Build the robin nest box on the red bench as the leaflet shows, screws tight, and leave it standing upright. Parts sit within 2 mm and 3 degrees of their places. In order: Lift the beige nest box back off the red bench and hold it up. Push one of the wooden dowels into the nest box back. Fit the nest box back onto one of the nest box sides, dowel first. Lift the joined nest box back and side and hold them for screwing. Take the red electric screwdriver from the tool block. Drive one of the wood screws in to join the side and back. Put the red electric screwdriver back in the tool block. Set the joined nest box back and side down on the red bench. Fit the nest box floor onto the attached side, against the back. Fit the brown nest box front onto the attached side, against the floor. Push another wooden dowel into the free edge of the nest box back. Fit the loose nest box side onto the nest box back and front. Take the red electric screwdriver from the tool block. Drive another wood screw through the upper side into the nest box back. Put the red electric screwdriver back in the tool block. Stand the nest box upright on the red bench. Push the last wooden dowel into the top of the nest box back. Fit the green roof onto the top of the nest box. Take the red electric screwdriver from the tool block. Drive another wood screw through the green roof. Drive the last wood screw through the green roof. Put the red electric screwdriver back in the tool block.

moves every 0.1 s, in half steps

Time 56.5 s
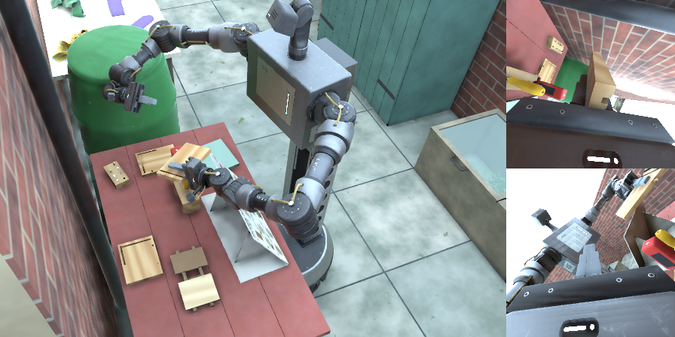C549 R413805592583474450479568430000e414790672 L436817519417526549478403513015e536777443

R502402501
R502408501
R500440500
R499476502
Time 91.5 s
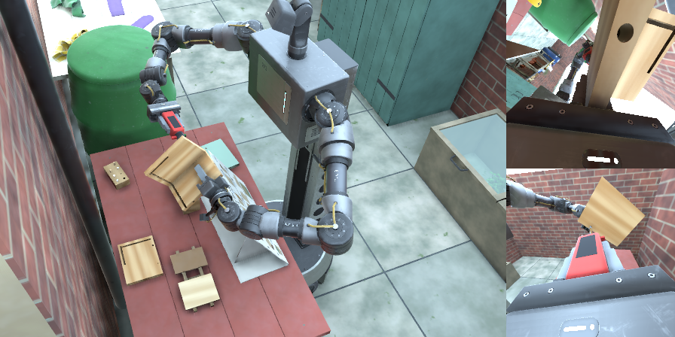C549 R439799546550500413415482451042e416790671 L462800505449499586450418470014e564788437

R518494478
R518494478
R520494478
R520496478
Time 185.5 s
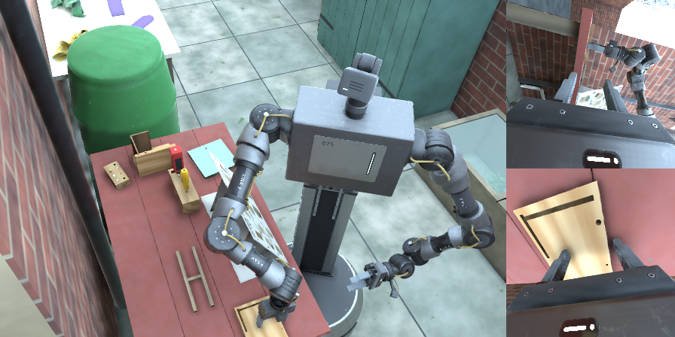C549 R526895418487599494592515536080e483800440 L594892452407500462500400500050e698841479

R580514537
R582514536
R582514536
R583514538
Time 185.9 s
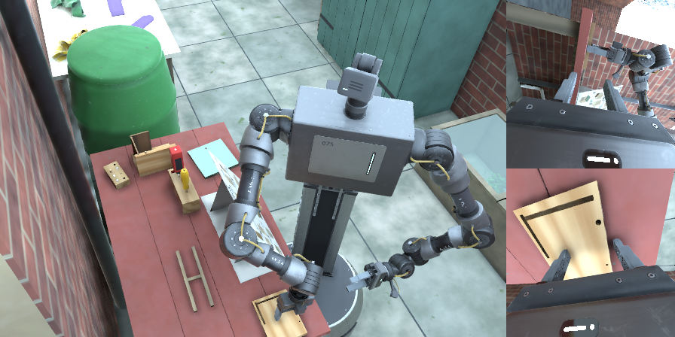C549 R542895425487599494592515536080e495804438 L594892452407500462500400500050e698841479

R580514537
R580514537
R582514536
R582514536
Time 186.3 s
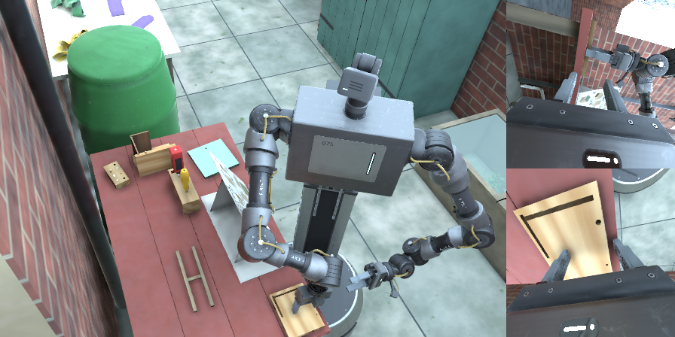C549 R557895431487599494592515536081e509806437 L594892452407500462500400500050e698841479

R580514537
R569514533
R555514527
R535514517
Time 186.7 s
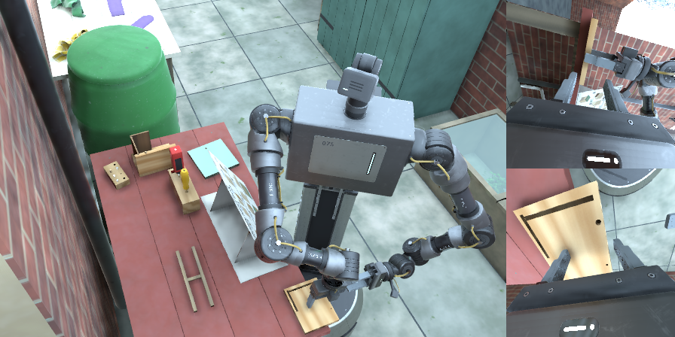C549 R569895436487599494592515536081e521808438 L594892452407500462500400500050e698841479

R518514509
hold
hold
hold
R506480504e485476487 L495502498
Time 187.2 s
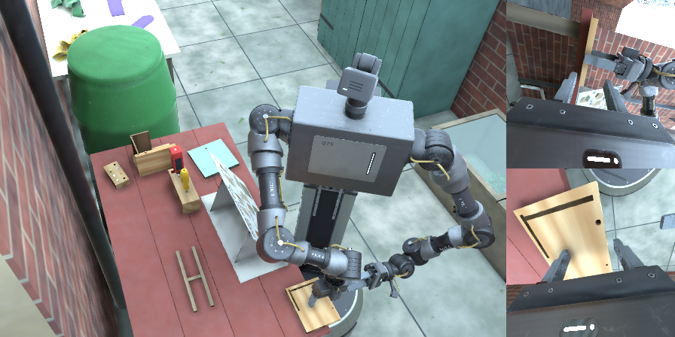C549 R569895437486599494592515536081e523808438 L594892452407500462500400500050e698841479

R502452504e483446475 L487502495
R488444494e480434472 L476502492
R475454494e474434475 L466504490
R457448489e467418474 L461506488
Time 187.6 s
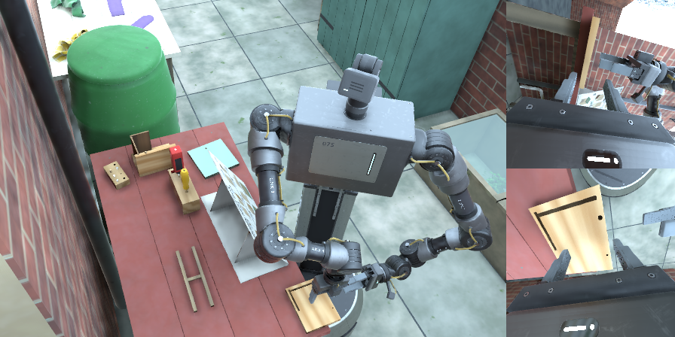C549 R568886437489599495593512536079e520797434 L590893450407500462500400500050e696843478

R444434485e458392472 L461506488
R436422482e453372476 L471504490
R430416483e448366485 L479504492
R432418484e443388496
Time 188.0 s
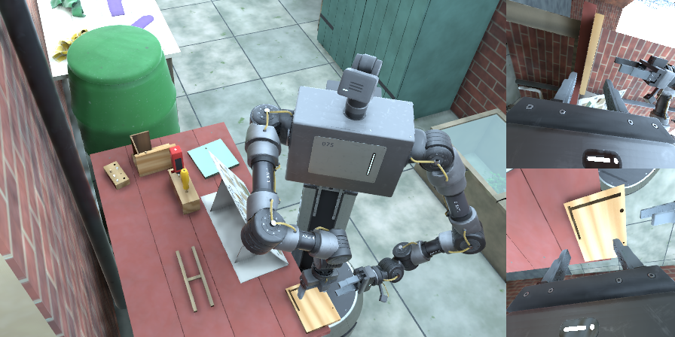C549 R556871433490599495593511536079e511773429 L584893448407500462500400500050e691845477

R435424485e443416505
R450442488
R467462491
R484478494
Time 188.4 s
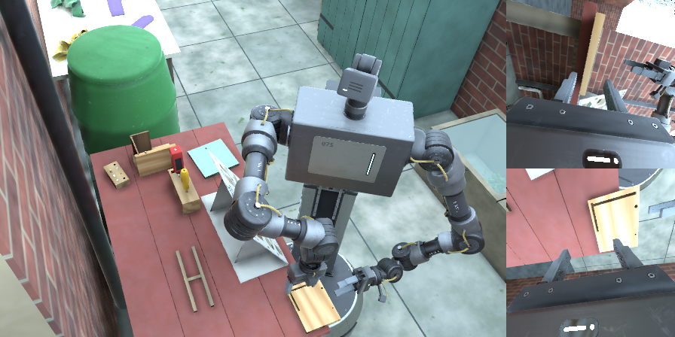C549 R545859431490599495593511536079e500760430 L583894448407500462500400500050e691845476

hold
hold
hold
hold
hold
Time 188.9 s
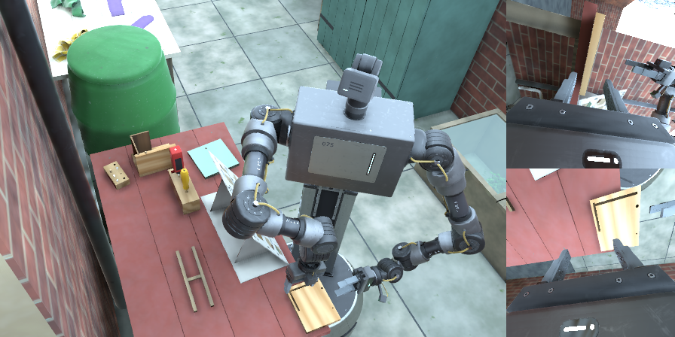C549 R545858431490599496593511536079e500759430 L583894448407500462500400500050e691845476

L479508492
L459512484
L458510482
L470504488
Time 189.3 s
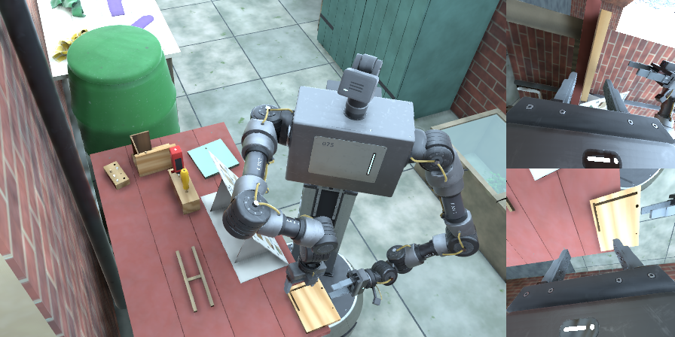C549 R545858431490599496593511536079e500759430 L578895446407500462500400500050e686848475

L470502488
R500500500 L464500484
L456500483
L456500483
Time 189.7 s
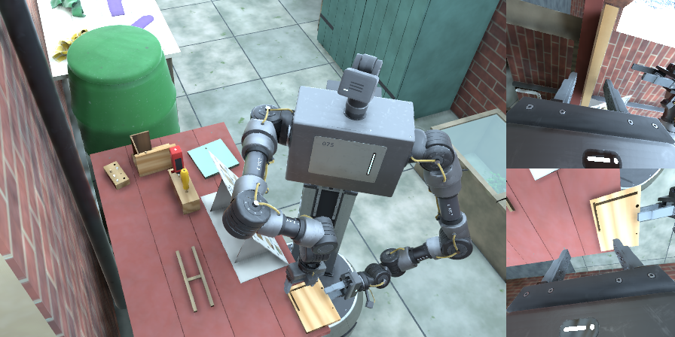C549 R545858431490599496593511536079e500759430 L571895443407500462500400500050e680850474

L464500486
L478500491
L489500496
hold
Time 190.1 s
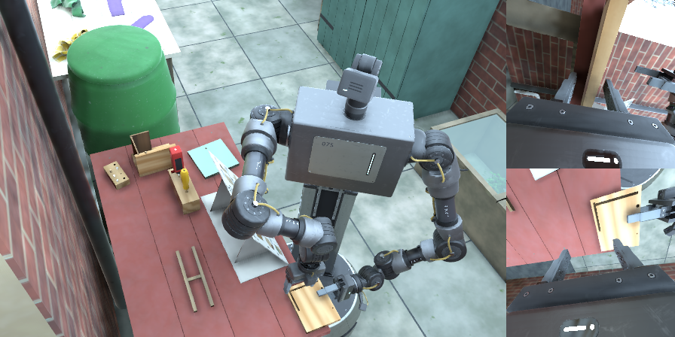C549 R545858431490599496593511536079e500759430 L565895440407500462500400500050e676851472

hold
L500500500500500500460
L500500500500500500460
L500500500500500500460
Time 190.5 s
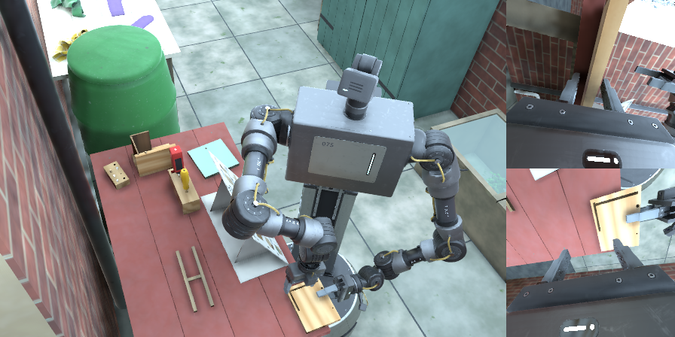C549 R545858431490599496593511536079e500759430 L565895440407500462500400500033e676851472

L500500500500500500460
hold
hold
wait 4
R496482502502516499472e495476503 L501476502
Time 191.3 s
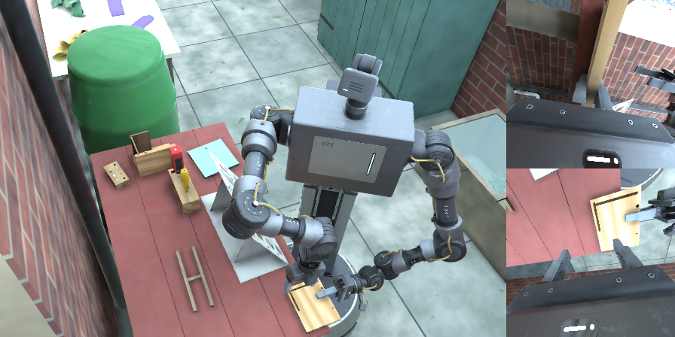C549 R545858431490599496593511536079e500759430 L565895440407500462500400500014e676851472

R491462504503532496500e488450508 L498452501497500499500
R485434510505554491500e459434517 L493440499488506497500
R480414514506574488500 L482438500472512493500
R477400513507586488500 L469416495451520490500e507462426
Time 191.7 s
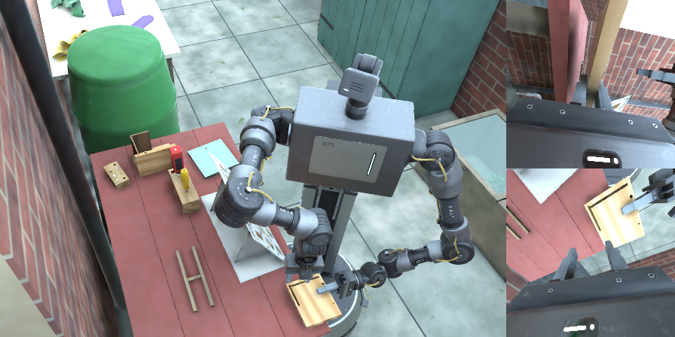C549 R542846432494600501600506502051e493748433 L564885440406500466497400509014e680847467

R475398512507588488500 L457392494436528486500
R476398509507588488500 L454378491428532484500
R478396510507588488500 L453374494423532484500
R478396510507588488500 L455374495422532482500
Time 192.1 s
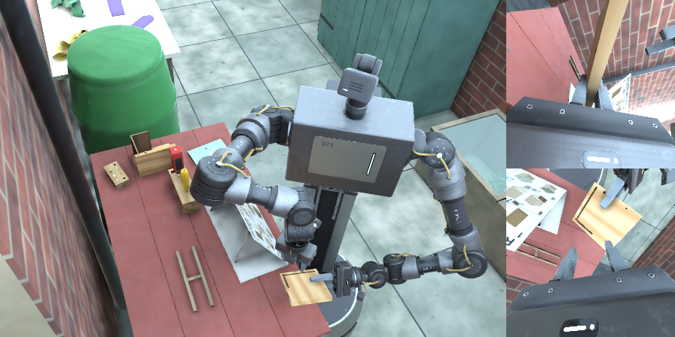C549 R538825434506600506582498443051e477736442 L555862439401499486493417555014e681835447

R477396511507588488500e427450561 L455374495422534482500
R476396509507588488500e432450566 L454374493422534482500
R477398509507588488500e439454567 L454378493423534484500
R477398507507588488500e444460569 L454380493423532484500
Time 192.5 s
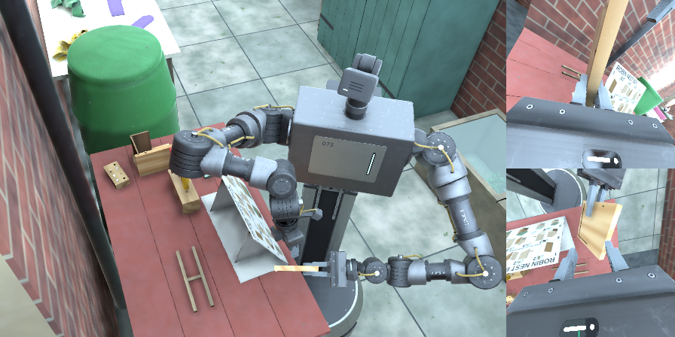C549 R533804436518598502533496406051e463726455 L546837438401511507502458591014e675814425

R478404506507582488500e452464565 L460388490428530484500e445358413
R483420506506566490500 L468406493443524487500e449372436
R487446506505546493500 L478436495462516490500e466406461
R495472503503524496500 L490468498480508496500e481452483
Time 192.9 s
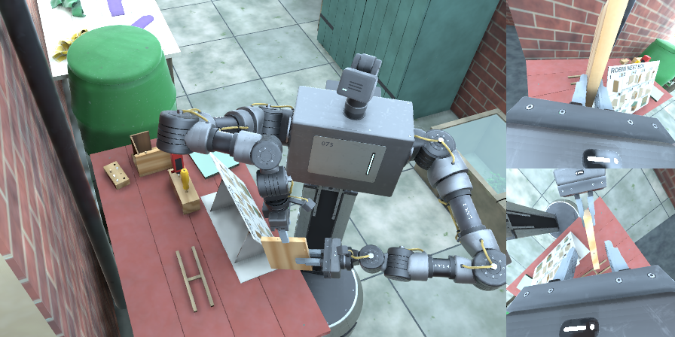C549 R529788437525597496486500401051e455720466 L539819436405526516516497599014e666789411

L498486496e493482495
Le503502501
hold
hold
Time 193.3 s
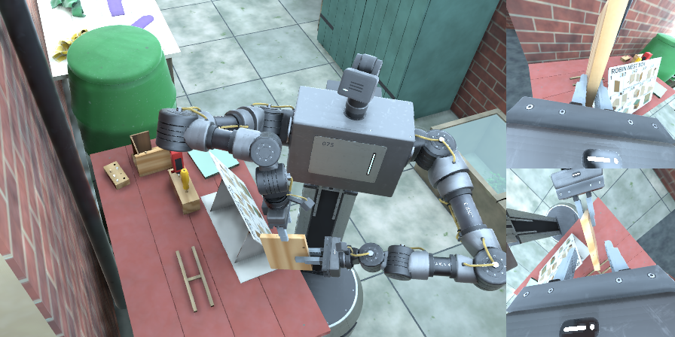C549 R529786437525597496483500402051e455720467 L539817436405527516517500599014e665787411

R503510501
R504520500
R511538499
R513552498
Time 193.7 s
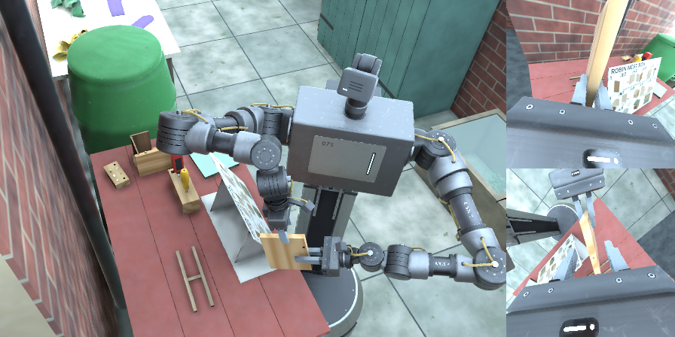C549 R530790437525597496483500402051e455722465 L538817436405527516517500599014e665787411

R514562498
R514562498499500498500
R515562499
R513558500
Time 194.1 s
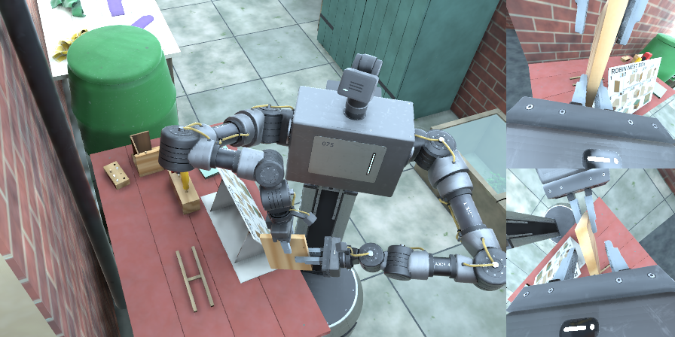C549 R533803436525597496483500401051e457730458 L538817436405527516517500599014e665787411

R511544499
R509530500
R504514500
hold
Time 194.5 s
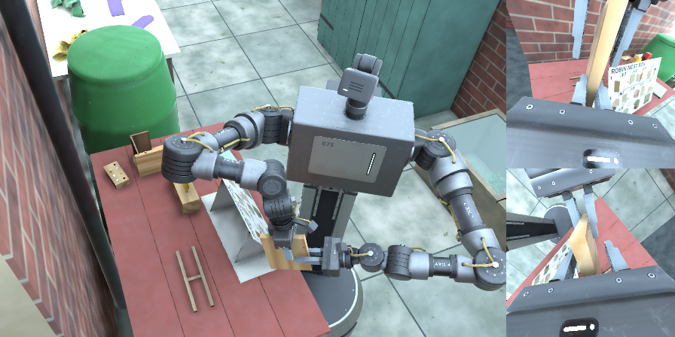C549 R535810436525597496483500402051e458734455 L539817436405527516517500599014e665787411

hold
R501500502500500500460
R501500502500500500460
R500500500500500500460
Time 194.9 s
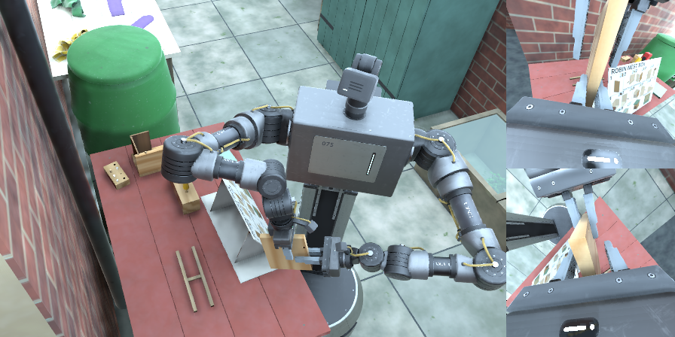C549 R534810436525597496483500401043e458734455 L538817436405527516517500599014e665787411

R500498500500500500460
R500498500500500500472
L501500502498502501500
L501500502
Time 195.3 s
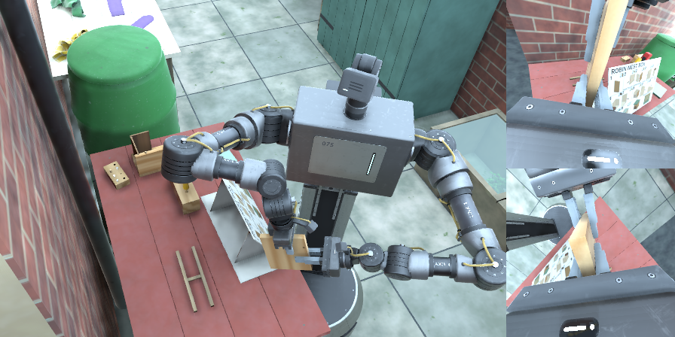C549 R534810436525597496483500402015e458734455 L538817436405527516517500599014e665787411

hold
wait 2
L499500503500500500522
hold
hold
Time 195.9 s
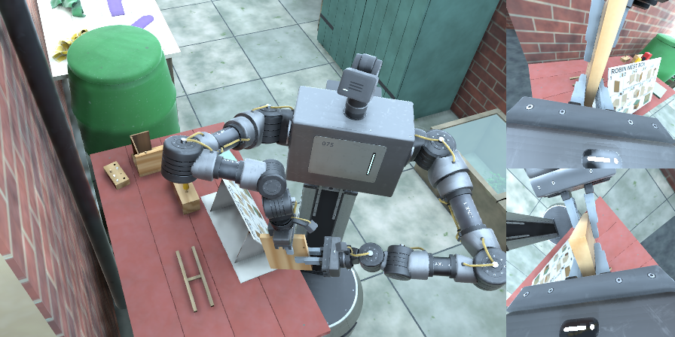C549 R534810436525597496483500401015e458734455 L538817436405526516517500599024e665787411

hold
hold
R501500502
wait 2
L502498499
L504498498
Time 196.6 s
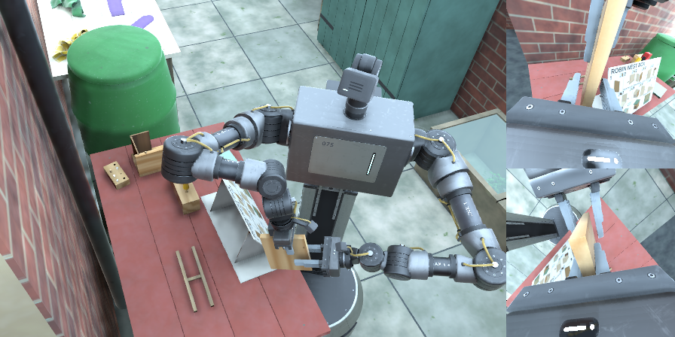C549 R535810436526597496483500402015e458734455 L538817436405527517517500599036e665787411

L513496498
L530492497
L546486494
L559484489
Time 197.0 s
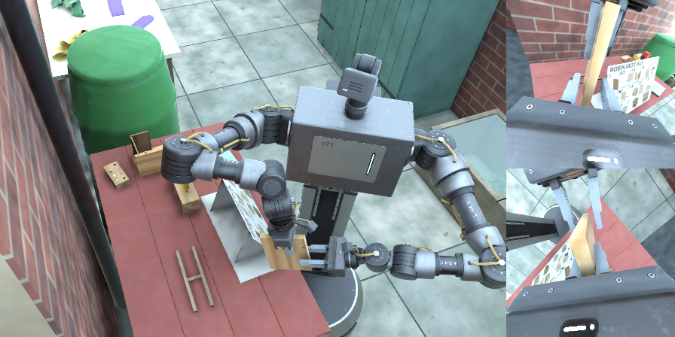C549 R534810436526597496483500401015e458734455 L544816435405527516517500599036e671786412

L557484490
L543486493
L533498495
L531518494
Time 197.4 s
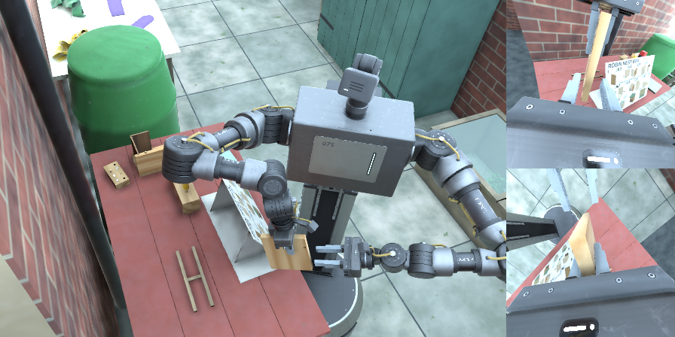C549 R535810436525597496483500401015e458734455 L553813433405526516517500599036e681783415

L525526497
L514516498
hold
hold
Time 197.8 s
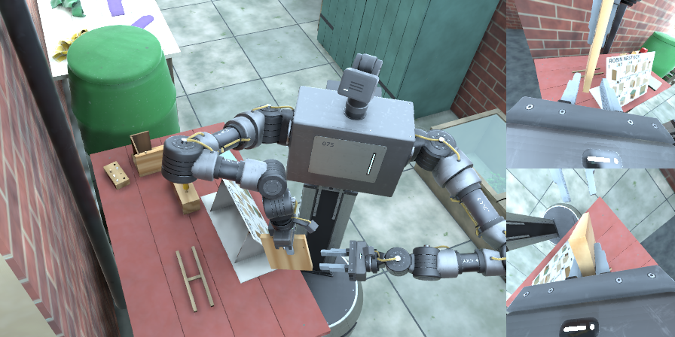C549 R535810436525597496483500402015e458734455 L557817433405526516517500599036e684785417

hold
hold
hold
R502460499e499468516
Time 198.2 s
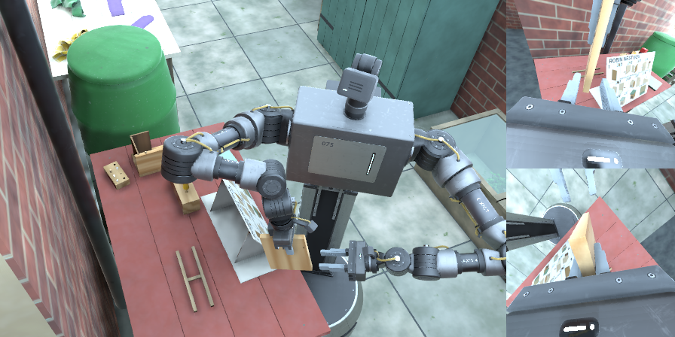C549 R534810436526597496483500401015e458734455 L557817433405527516517500599036e684785417

R500420500e501444530
R501398502e500434538
R502404504e503444534
R501440502e503466521
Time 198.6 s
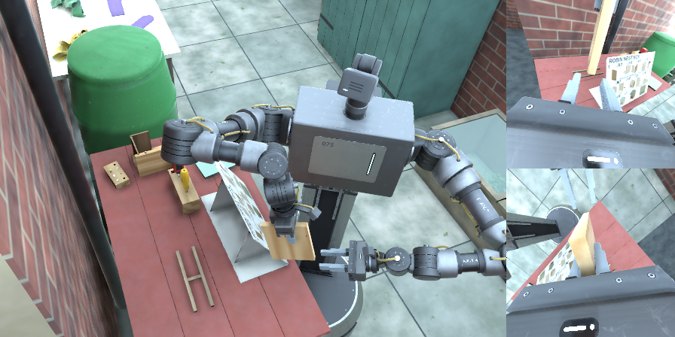C549 R535793437526597495483500401015e458723461 L557817433405526517517500599036e684785417

R499476498e500486509
hold
R499500498
hold
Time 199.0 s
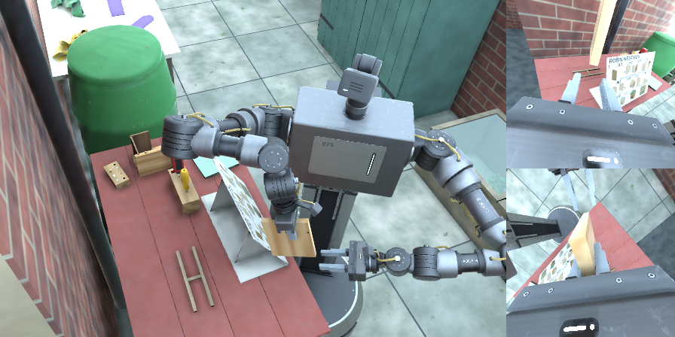C549 R534790436526597496483500402015e458721462 L557817433405527517517500599036e684785417

B500500503
B500500511
B500500524
L504500498 B500500536
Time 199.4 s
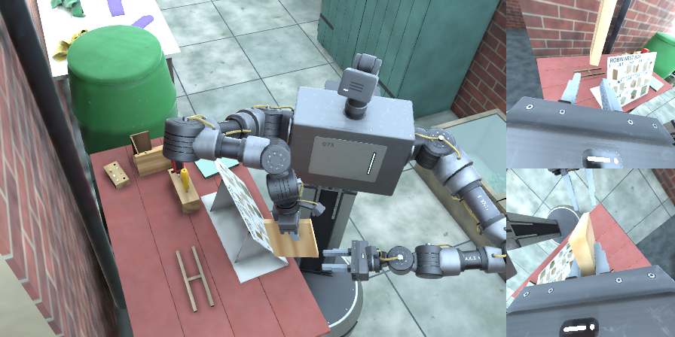C549 R537790435526597496486500401015e461721458 L560817432405527513514500599036e688785421

R505498498 B500500548
B500500558
R504498501500498500500 L504498501 B500500565
B500500571
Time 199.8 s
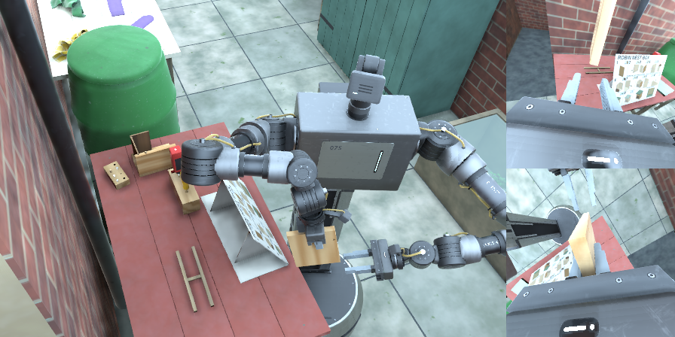C549 R555790428526597501504500400015e475721438 L577817429404527497497500600036e705785441

B500500574
L500500502 B500500575
B500500574
B500500573
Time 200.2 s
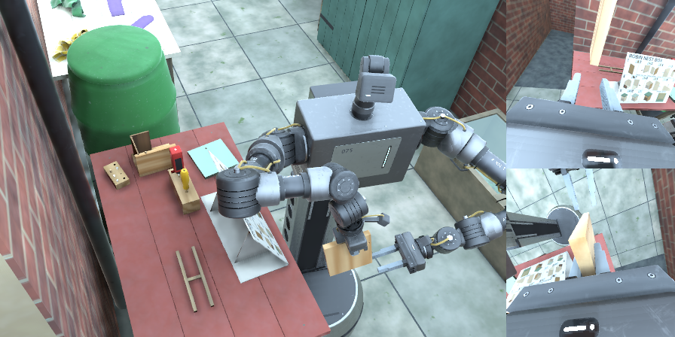C549 R578790425525597507526500404015e498721417 L600817431407527475474500597036e722785471

B500500568
B500500561
B500500553
B500500542
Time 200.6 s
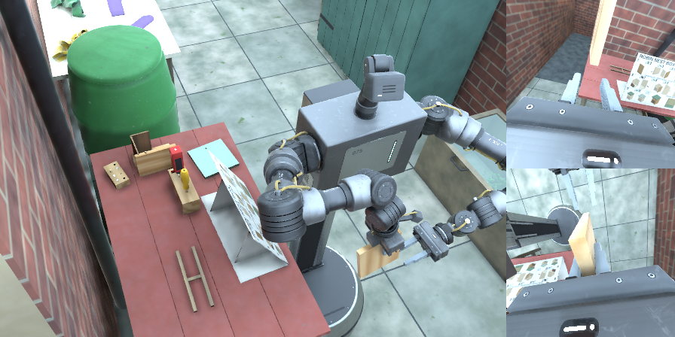C549 R598790426523597512544500410015e521721403 L618817436413526458456500590036e731785499

B500500530
R496500499 L496500499 B500500518
B498500506
L496500499 B492500500
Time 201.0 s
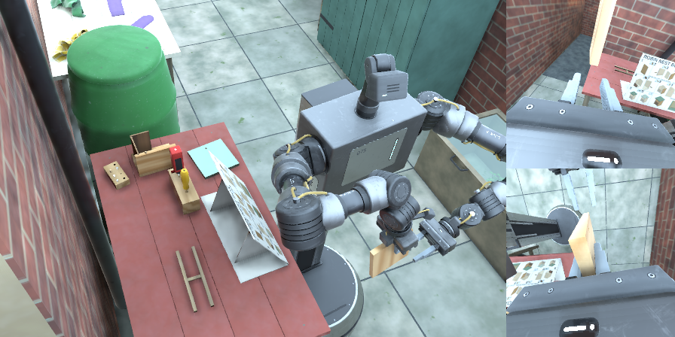C549 R604790428522597513550500413015e529721399 L624817439416526453451500587036e732785508

R496498501 B481500499
B468500499
R495494513498502500500 B457500499
B448500500
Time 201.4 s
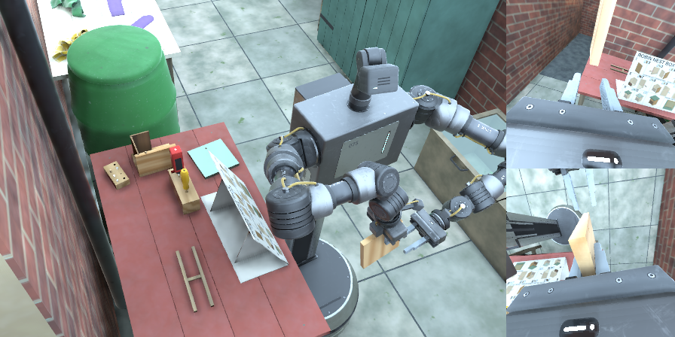C549 R598791438522597513549501413015e522721411 L617817449416527453451500587036e726785519

L496496507 B443500500
R498498500 B437500500
B436500500
B437500500
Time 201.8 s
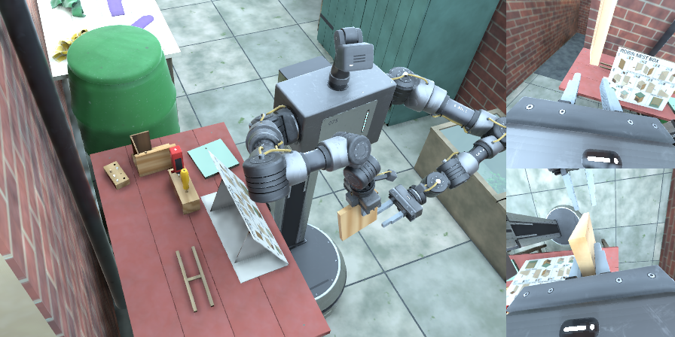C549 R584790462523597513549500413015e509721434 L604817473416527453451500587036e713785542

B442500499
B447500499
B456500500
B466500500
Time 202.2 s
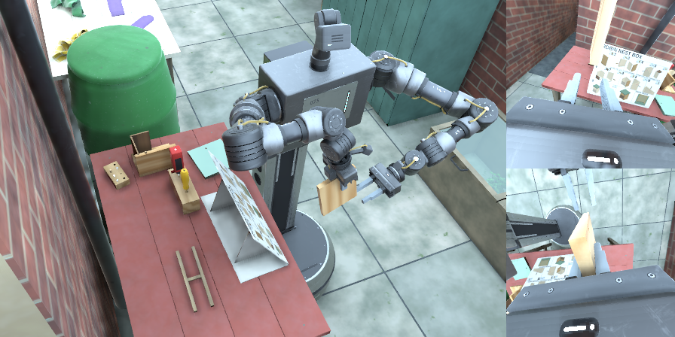C549 R572790484523597512549499413015e497721455 L592816495416527453451500587036e701785562

B478500500
B490500500
B498500498
B500500494
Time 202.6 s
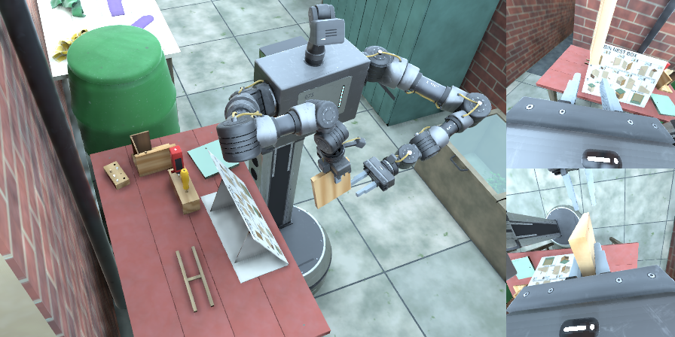C549 R570790488523597512548500413015e494721460 L589817499416527453451500587036e698785567

B500500488
B500500483
B500500478
B500500473
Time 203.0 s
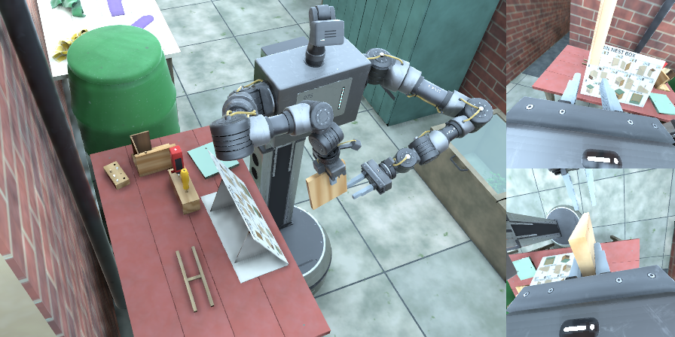C549 R565790487523597511544500410015e488721463 L585817497414526457456500590036e697785560

B500500469
B501500464
R498500500 L498500500 B501500460
B500500455
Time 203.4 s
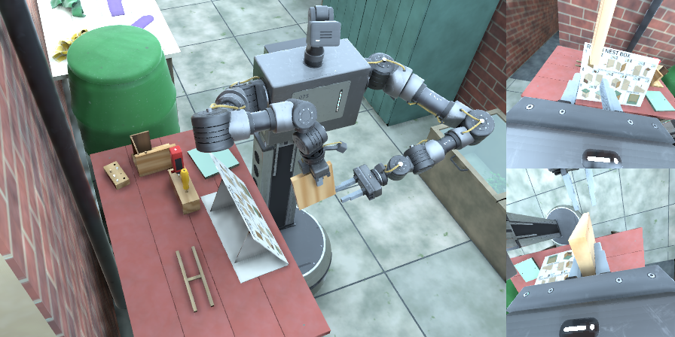C549 R554790485524597509534500406015e475721470 L575817493409526467465500594036e693785544

B499500450
B500500446
B500500444
L500500498500502500500 B500500439
